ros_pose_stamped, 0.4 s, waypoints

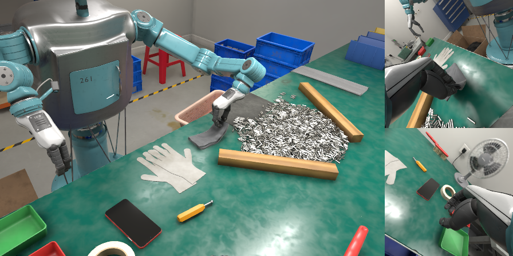R 519 -301 152, 0 1 -100, 100 0 0, 26, tips 15 26 124, 21 67 125, 4 67 125. L 568 253 57, -1 -5 -100, 15 99 -5, 1, tips 15 -34 124, 21 -50 126, 5 -50 125. Camera 1097 -456 640, -56 60 -57, 70 71 6
right_pose: {position: {x: 0.5188, y: -0.3007, z: 0.1517}, orientation: {x: -0.708, y: -0.706, z: -0.004, w: 0.004}}
right_gripper: {position: 0.0260}
right_thumb: {thumb_x: 0.0149, thumb_y: 0.0260, thumb_z: 0.1241}
right_index: {index_x: 0.0208, index_y: 0.0668, index_z: 0.1251}
right_middle: {middle_x: 0.0042, middle_y: 0.0672, middle_z: 0.1251}
left_pose: {position: {x: 0.5679, y: 0.2529, z: 0.0570}, orientation: {x: -0.074, y: -0.997, z: 0.024, w: 0.002}}
left_gripper: {position: 0.0012}
left_thumb: {thumb_x: 0.0148, thumb_y: -0.0341, thumb_z: 0.1241}
left_index: {index_x: 0.0208, index_y: -0.0504, index_z: 0.1256}
left_middle: {middle_x: 0.0046, middle_y: -0.0503, middle_z: 0.1250}

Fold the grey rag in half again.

right_pose: {position: {x: 0.5187, y: -0.3007, z: 0.1504}, orientation: {x: -0.708, y: -0.706, z: -0.004, w: 0.004}}
right_gripper: {position: 0.0261}
right_thumb: {thumb_x: 0.0151, thumb_y: 0.0268, thumb_z: 0.1241}
right_index: {index_x: 0.0208, index_y: 0.0669, index_z: 0.1251}
right_middle: {middle_x: 0.0043, middle_y: 0.0670, middle_z: 0.1251}
left_pose: {position: {x: 0.5639, y: 0.2231, z: 0.0770}, orientation: {x: -0.073, y: -0.994, z: -0.086, w: -0.006}}
left_gripper: {position: 0.0010}
left_thumb: {thumb_x: 0.0171, thumb_y: -0.0498, thumb_z: 0.1186}
left_index: {index_x: 0.0196, index_y: -0.0373, index_z: 0.1201}
left_middle: {middle_x: 0.0048, middle_y: -0.0449, middle_z: 0.1221}
